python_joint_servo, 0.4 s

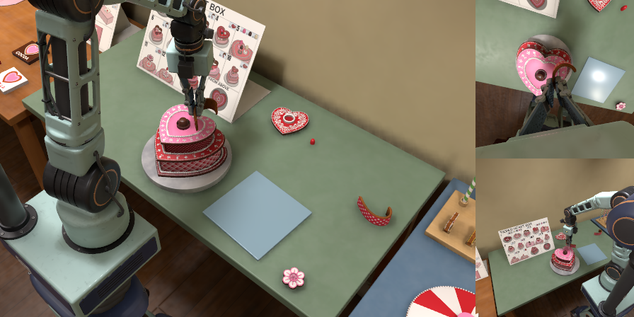R joints -15 8 -4 120 0 52 -18, 402 72 211, 0 -2 -100, 49 -87 1, 7. Torso joints 417. Base. Camera -253 -627 1074, 51 44 -74, 65 -76 -1
arm.servo_j([-0.263, 0.147, -0.065, 2.100, -0.008, 0.902, -0.308])
arm.gripper.move(0.007)
torso.move(0.417)
base.move(0.000, 0.000, 0.000)

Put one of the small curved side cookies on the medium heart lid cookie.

arm.servo_j([-0.379, 0.195, 0.008, 2.118, -0.006, 0.839, -0.086])
arm.gripper.move(0.008)
